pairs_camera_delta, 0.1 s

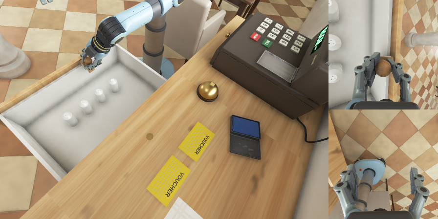R -532 -479 681, -13 46 88, -77 -60 20, 104. L -333 -198 691, -69 29 66, -59 -76 -29, 20. Camera 702, 13 -47 -88

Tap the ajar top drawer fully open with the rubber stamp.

R: position x=-2 y=-1 z=+1 rotation rx=-0.1 ry=+0.1 rz=+0.0 | L: position x=+3 y=-3 z=-6 rotation rx=+0.8 ry=-0.7 rz=+0.5 grip=-20
